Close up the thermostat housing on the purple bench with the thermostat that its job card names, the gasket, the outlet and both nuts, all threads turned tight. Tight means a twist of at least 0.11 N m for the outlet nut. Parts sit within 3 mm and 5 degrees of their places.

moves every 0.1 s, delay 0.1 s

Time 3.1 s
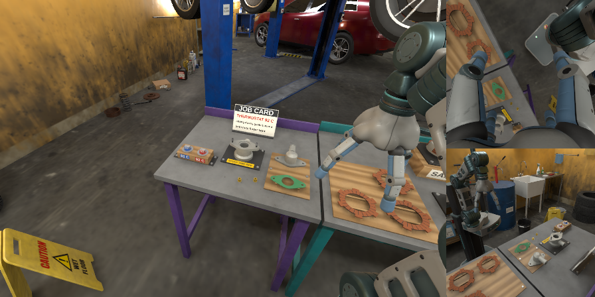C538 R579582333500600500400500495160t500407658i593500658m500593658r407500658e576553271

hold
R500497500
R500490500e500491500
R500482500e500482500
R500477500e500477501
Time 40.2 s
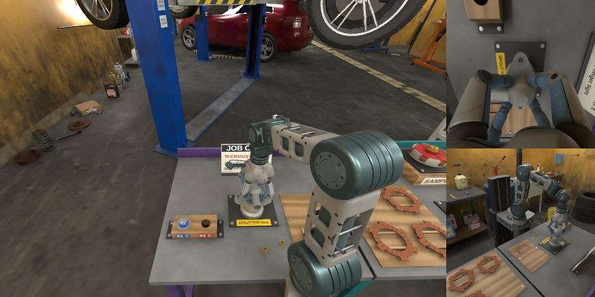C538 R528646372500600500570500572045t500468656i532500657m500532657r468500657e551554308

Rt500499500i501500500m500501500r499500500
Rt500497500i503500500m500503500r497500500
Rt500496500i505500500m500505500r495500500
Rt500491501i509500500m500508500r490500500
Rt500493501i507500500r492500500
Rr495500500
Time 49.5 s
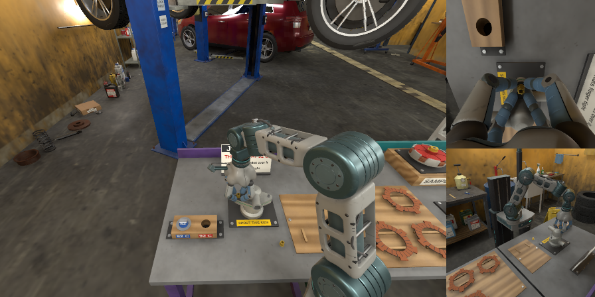C538 R514648371500600500569500572025t500478657i522500657m500522658r478500658e551559314

R500482500
R501469499t500492500i508500500m500507500r492500500
R503458497t500492500
R512460489i506500500r494500500
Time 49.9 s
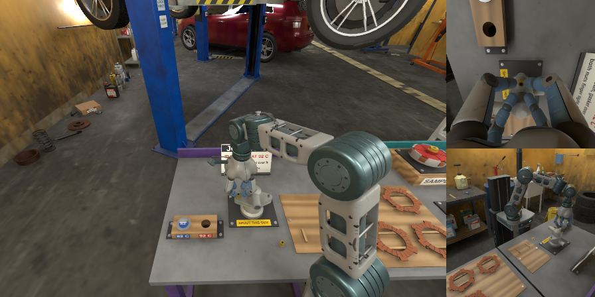C538 R514639371500600500569500572032t500474657i525500657m500525658r475500657e552557312

R524474476m500503500
R534489466
R538500463
R539507464
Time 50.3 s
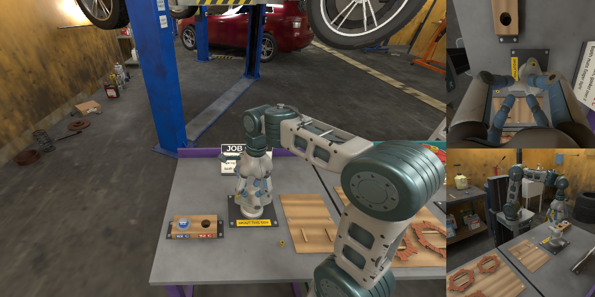C538 R525629360500600501569499572040t500470657i529500657m500529658r471500657e560554301

R539509464
R538511464
R536516464
R530524470
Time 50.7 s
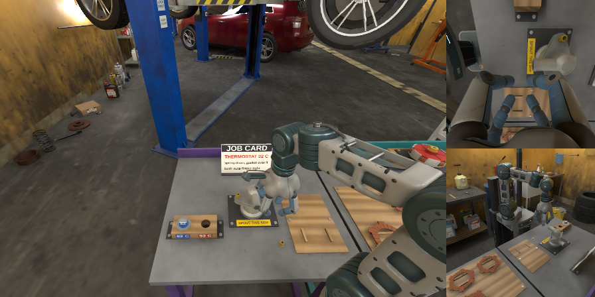C538 R539633347500600501569499572040t500470657i529500657m500529658r471500657e572553284

R523533478
R514537487
R507535494
R502529498
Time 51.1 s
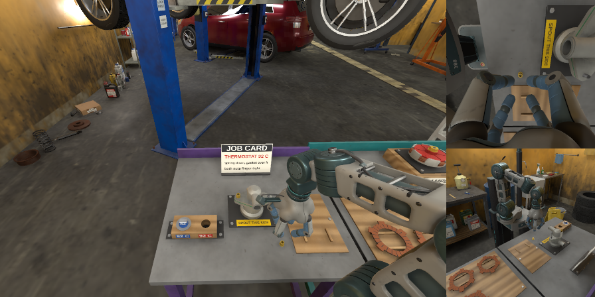C538 R550648336500600500569500572040t500470657i529500657m500529658r471500658e577553276

R500522500
R500513500
R500505500
R500501500
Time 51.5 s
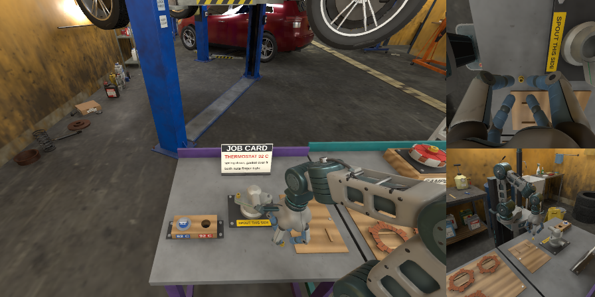C538 R550656336500600500569500572040t500470657i529500657m500529658r471500658e575553280

hold
hold
hold
R502507501500496500500t500504500i495500500m500495500r505500500
R503515501500492500500
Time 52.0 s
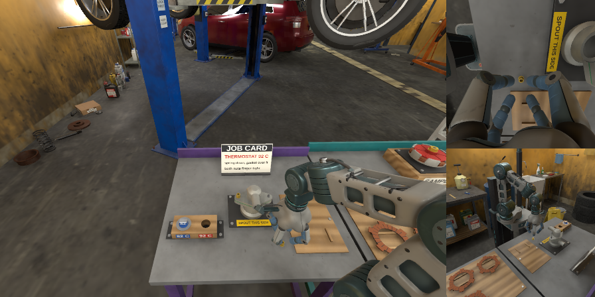C538 R550656336500600500569500572040t500471657i529500657m500529658r471500657e575553280

R503521501500493500500t500504500i495500500m500495500r505500500
R502522501500496500500t500501500i499500500m500499500r501500500
R501520500t500503499i495500498m500494498r506500498e497504512
R500517500t500503500i498500500m500498500r502500500e498505509
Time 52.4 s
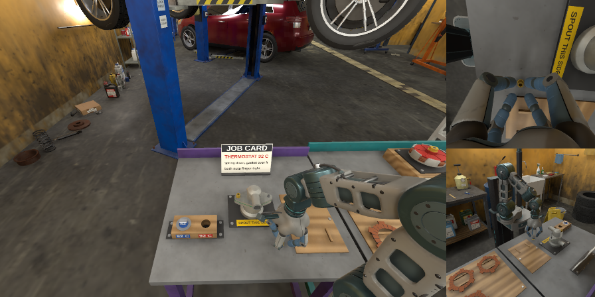C538 R551665337500600500562500578031t500475657i524500657m500525658r476500657e573553285

R501513499t500502499i496500498m500496498r504500498e498503506
R500510501t500504499i493500498m500493498r506500498e498502506
R500506500t500501500i499500500m500498500r501500500e499501504
Rt500503500i496500499m500496499r504500499e500500501
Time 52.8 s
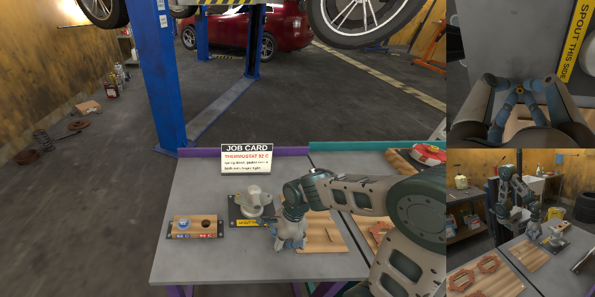C538 R551670337500600500563500578021t500479656i519500655m500518656r481500656e572554289

R500500500t500498501i504500502m500505502r496500502
Rt500503501i499500502m500498502r501500502
Ri499500502r501500502
Rt500504500i496500500m500496500r504500500
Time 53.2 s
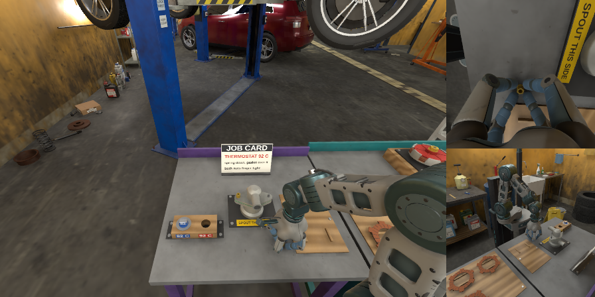C538 R551670337500600500563500578020t500480657i519500657m500519657r480500657e571554289

Rt500505500i495500500m500494500r505500500
Rt500505500i495500500m500494500r505500500
Rt500502500i495500500m500497500r505500500
Ri499500499r501500499
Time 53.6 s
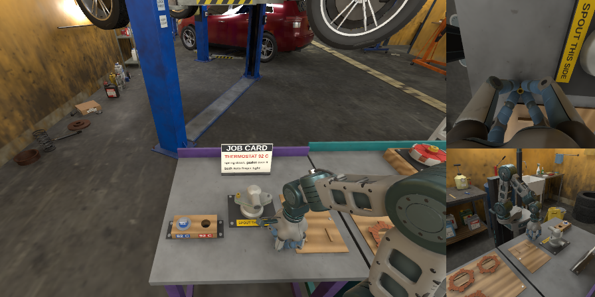C538 R551670337500600500563500578012t500484658i515500658m500515659r485500658e571554289

Rt500505498i494500497m500493496r506500497
Rt500507497i492500496m500490495r508500496
Rt500506497i492500496
Rr507500496
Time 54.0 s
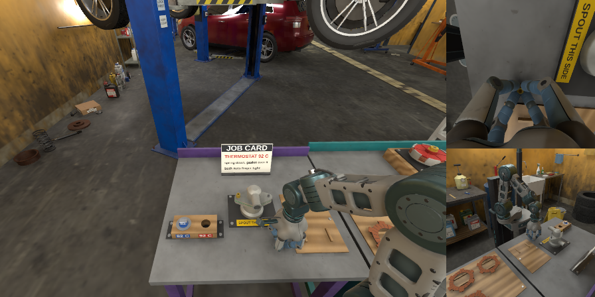C538 R551670337500600500563500578010t500485658i514500658m500514658r486500657e571554289

hold
hold
R500488500500495500500
R499475501500489500500
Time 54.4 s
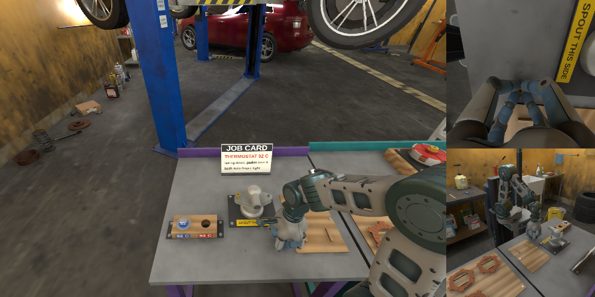C538 R551670337500600500562500578010t500485658i514500657m500514658r486500657e571554289

R498464505500479500500
R497460512500468500500
R495464522499462500500
R493472530499460500500
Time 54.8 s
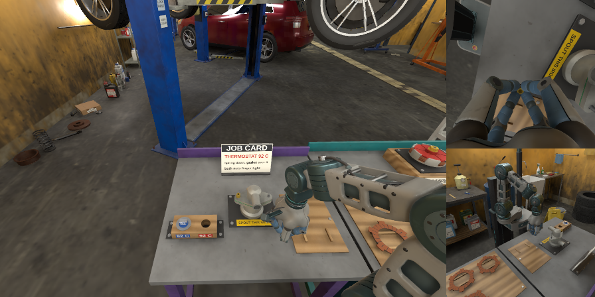C538 R550654340500600501530499595010t500485657i514500657m500514658r486500657e574553282

R492479535500459500500
R492483536500459500500
R491484537500459499500
R490485538500461499500
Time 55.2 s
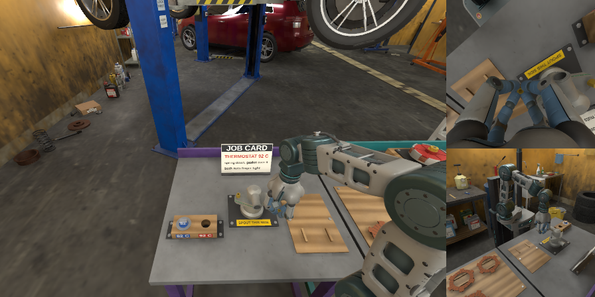C538 R548646353499600500479500598010t500485657i514500657m500514658r486500657e571554290

R491486535501467500500
R493487530501474500500
R495490523501483500500
R496494516500490500500
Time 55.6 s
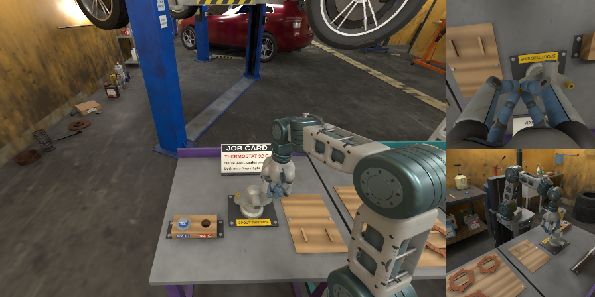C538 R543640368500600500433500574010t500485657i514500657m500514658r486500657e567555302

R498497508500495500500
R499498504
hold
hold
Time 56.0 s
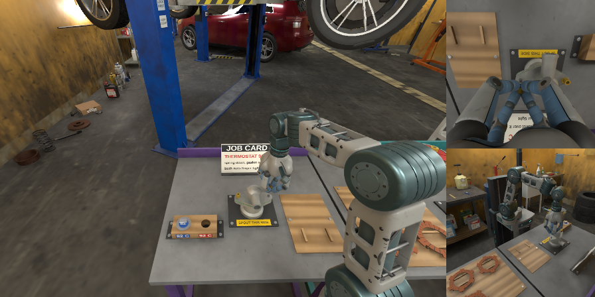C538 R543638372500600500428500569010t500485657i514500657m500514658r486500657e565556305

hold
hold
hold
R500501500
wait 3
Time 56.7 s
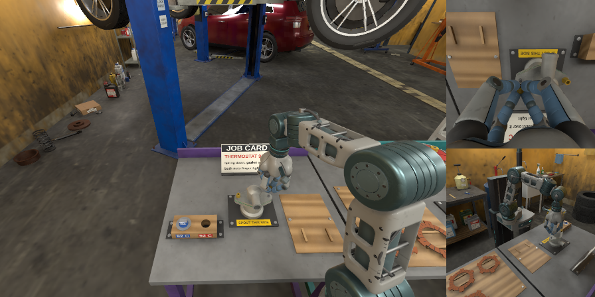C538 R543638372500600500428500569010t500485657i514500657m500514658r486500657e565556305

R500505500
R500510500
R500514500r506500497
R500515500e501504503
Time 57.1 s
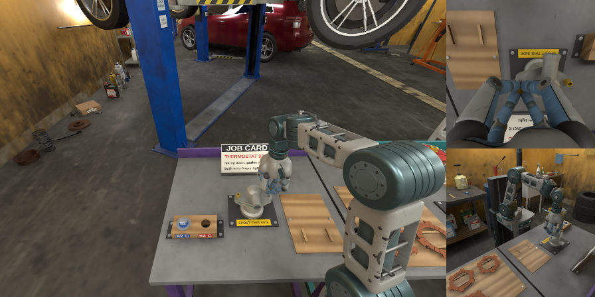C538 R543641372500600500428500569010t500485657i514500657m500514658r486500657e565556306

R500513500e501504503
R500510500e500502502
R499508500e500502502
R499507500
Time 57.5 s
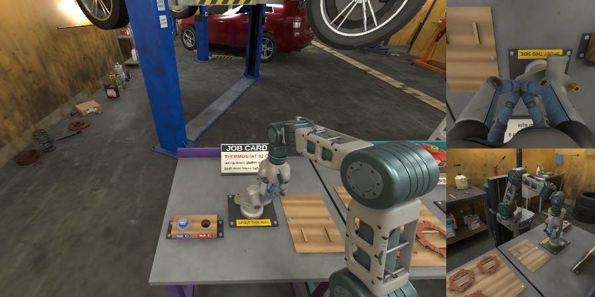C538 R543647372500600500428500569010t500485657i514500657m500514658r486500657e565558307

R500504500
hold
R500501500
hold
Rt500504498i495500497m500493496r504500498
Rt500501499i498500499m500498499r501500499
Rt500499500i501500500m500501500r499500500
Rt500497500i503500500m500503500r497500500
Rt500495500i505500500m500505500r495500500
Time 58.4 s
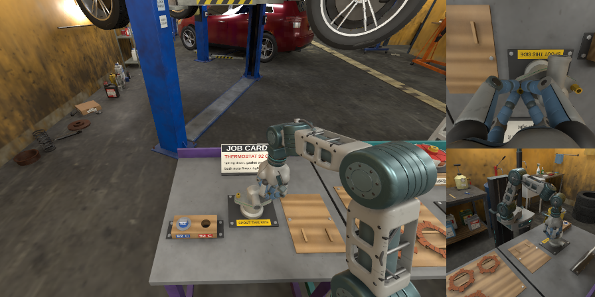C538 R543648372500600500428500569012t500484657i515500657m500515658r485500657e565558308

Rt500494500i507500500m500508500r494500500
Rt500497500i505500500m500505500
hold
R500498500
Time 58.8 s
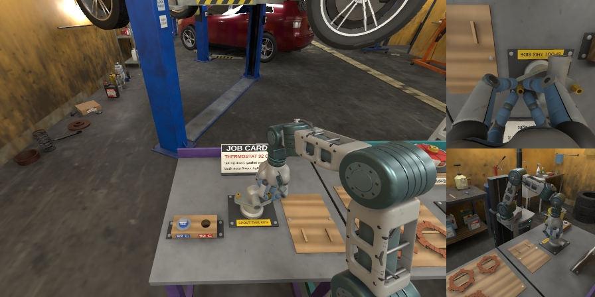C538 R543648372500600500428500569024t500478658i521500657m500522658r479500657e565558308

R500489500
R500478500
R500470500
R500467500
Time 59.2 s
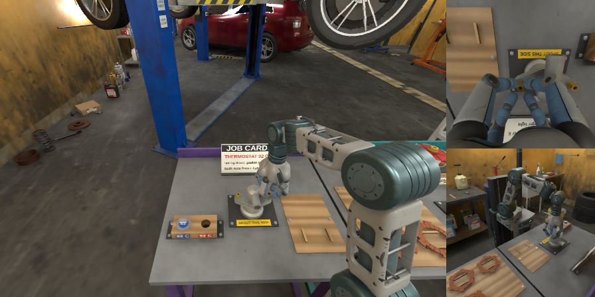C538 R543644372500600500428500569024t500478657i522500657m500522658r478500657e565558306

R500469500
R500475500
R500486500
hold
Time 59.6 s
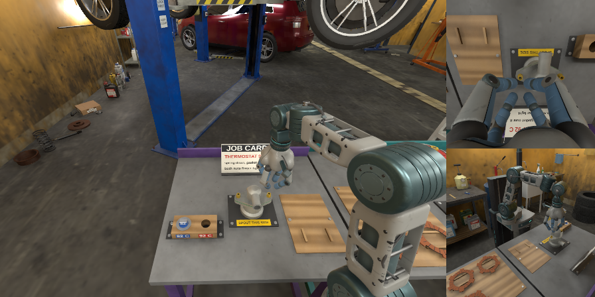C538 R543631372500600500428500569024t500478657i522500657m500522658r478500657e566556304

hold
hold
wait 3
R502500502500502500500
R503499503500505500500
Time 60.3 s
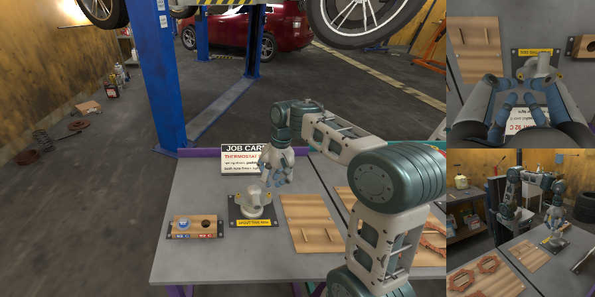C538 R543630372500600500428500569024t500478657i522500657m500522658r478500657e566556304

R503499504500508500500e494496501
R503499504500510500500e490494500
R501499503500511499500e488495499
R501499500500511499500e488496498
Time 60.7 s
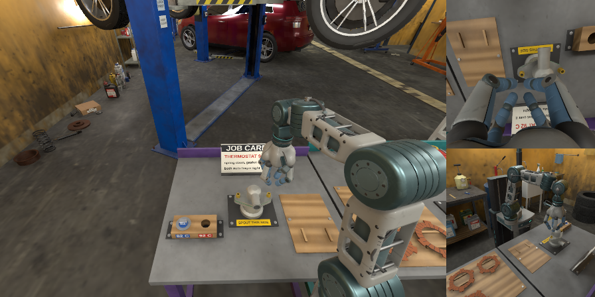C538 R544629373499600500436500577024t500478657i522500657m500522658r478500657e564555304

R499500498500511500500e486496497
R497501498500511500500e485497496
R496501497500510500500e485498495
R497501496500507499500e488499496
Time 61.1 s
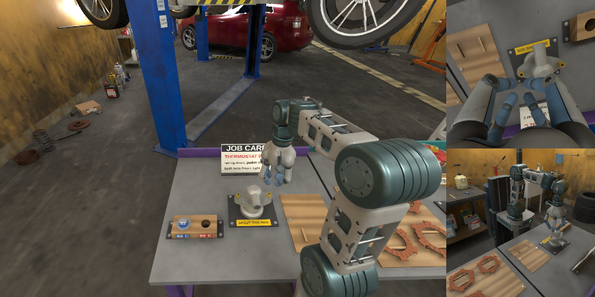C538 R544629373500600500449500586024t500478657i522500657m500522658r478500657e558553303

R498501497500504499500e492499497
R499501499500502500500e496500499
R500500500500501500500
hold
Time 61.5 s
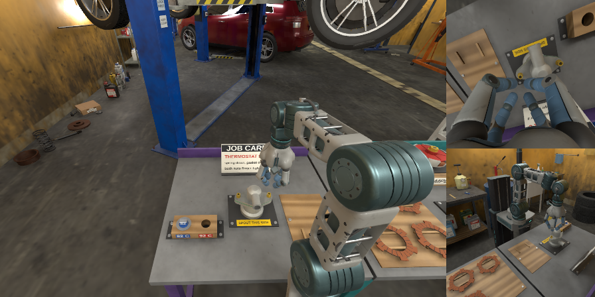C538 R543630372500600500456500590024t500478657i522500657m500522658r478500657e555553302

hold
hold
Rt500496502i507500503m500504501r493500503
Rt500477506i529500507m500523506r471500507
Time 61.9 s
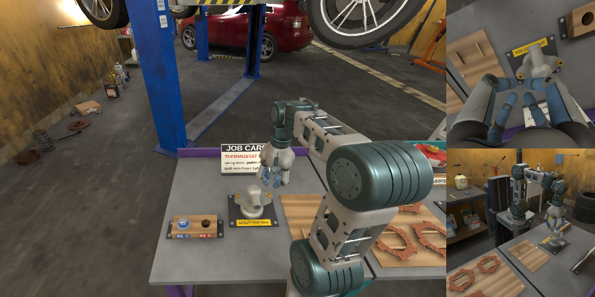C538 R543630372500600500456500590025t500478658i522500657m500522658r478500657e555553302

Rt500454506i572500499m500548506r428500499
Rt500446500i589500482m500560499r411500482
Rt500452494i572500475m500551494r428500475
hold
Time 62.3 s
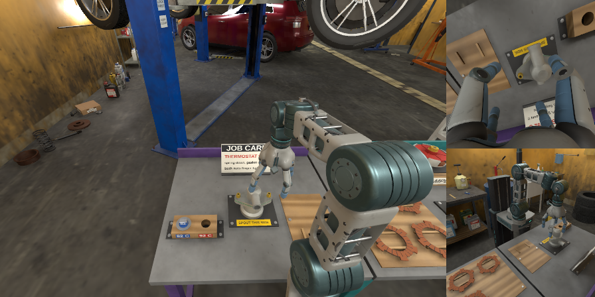C538 R543630372500600500456500590126t500427663i598500656m500572663r402500656e555553302

Rt500487496i516500488r484500488
Ri506500494r494500494
Rt500500499m500500499
R500500500499501501500t500512500m500489500
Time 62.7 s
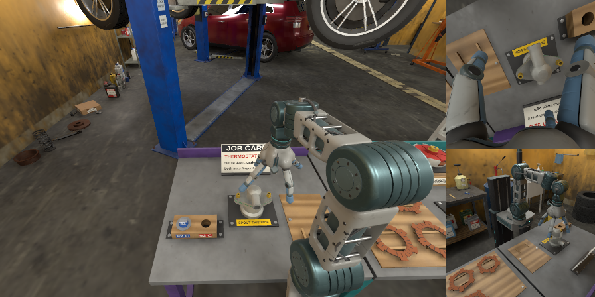C538 R543630372500600500456500590160t500407658i623500639m500593658r377500639e555553302

R501500500498502503500m500489500
R502501500498503505500t500511500m500490500
R502501500498504505500t500511499m500490499
R501500500498504505500t500511499m500490499
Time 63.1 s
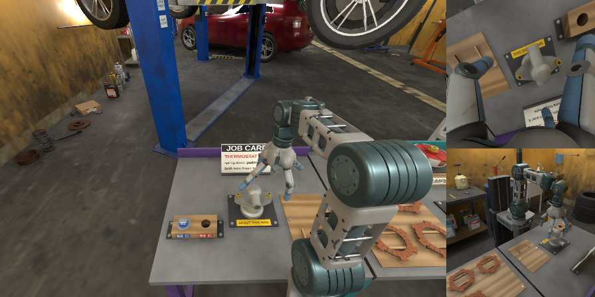C538 R543630372495600498459500591141t500421658i624500638m500581658r376500638e555553303

R501500500498503505500t500511500m500490500
R501500500498503505500t500513500m500489500
R501501500498503505500t500513500m500488500
R501503501498504505500t500512500m500489500
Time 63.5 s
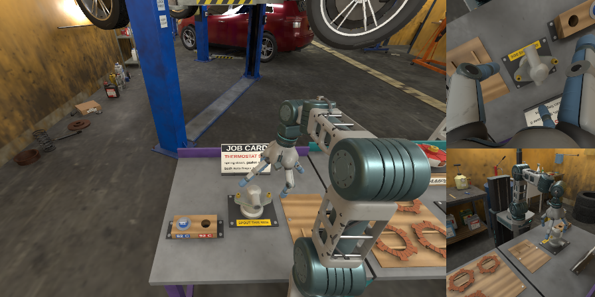C538 R543630372489599495463500593113t500437657i624500638m500568658r376500638e556553305

R501504501498504505500t500512500m500489500
R501504500499503505500t500512500m500488500
R501505499499503505500t500512500m500488500
R501508499499503505500t500512500m500488500
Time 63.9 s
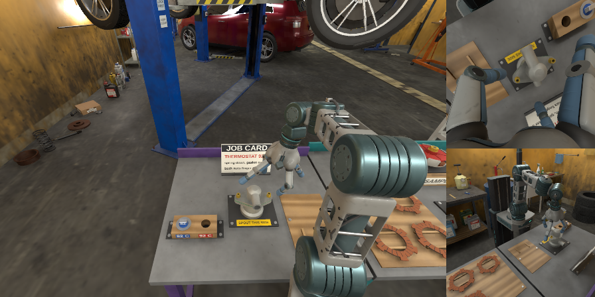C538 R543632372481598494468500595083t500452657i624500638m500555658r376500638e558554308

R501511500498504504500t500512500m500488500
R500513501498504504500t500512500m500487500
R500515500499503504500t500512500m500487500
R501517500499503504500t500512500m500487500
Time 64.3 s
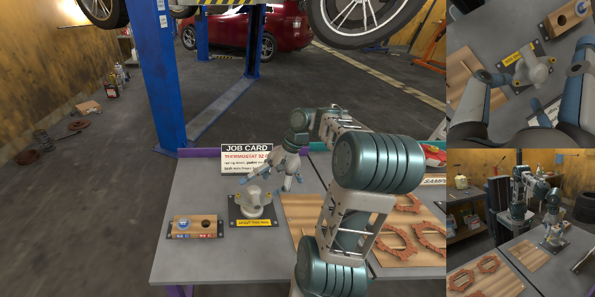C538 R543636372475597493473500596054t500467658i624500638m500540658r376500638e560554310

R501518500499503504500t500511500m500487500
R501517501499497504500t500505500m500487500
R501516500499486505500m500497499
R500513501498479506500t500506498i499500501m500492497r501500501
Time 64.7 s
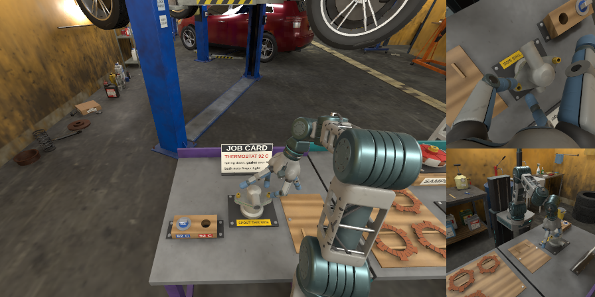C538 R543644372469595490471500596027t500478658i624500638m500525658r376500638e562555314

R500512502498476506500t500502500i500500499m500495500r500500499
R500510502498476504500t500505498i499500501m500491497r501500501
R500507501498477503500t500508496i495500504m500485493r505500504
R499503501499483501500t500502499i501500500m500497499r499500500
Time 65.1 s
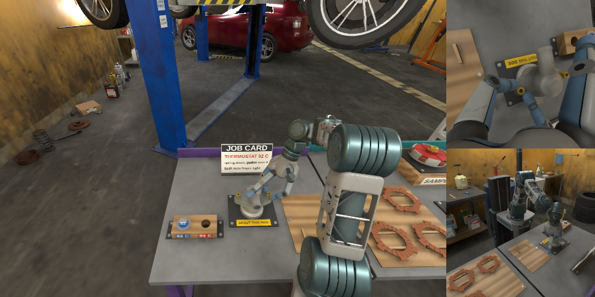C538 R543648372468592476440500580016t500483656i623500639m500518656r377500639e565560325

R500501501500492500500t500504498i496500503m500494497r504500503
R500500500500498500500t500507497i493500505m500490495r507500505
Ri493500505r507500505
Rt500506498i494500505m500491496r506500505
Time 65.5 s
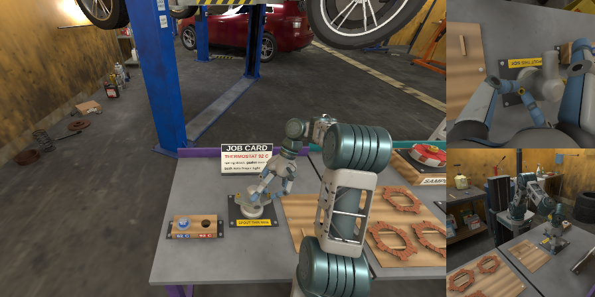C538 R543649372470591472431500573010t500486655i617500644m500515654r383500644e565562329

R499500500500489500500t500502499i500500501m500496498r500500501
R498500501500473500500t500496502i508500494m500507503r492500494
R498501501500472500500t500501500i507500494m500497499r493500494
R498500500500485500500t500507496i502500499m500488494r498500499
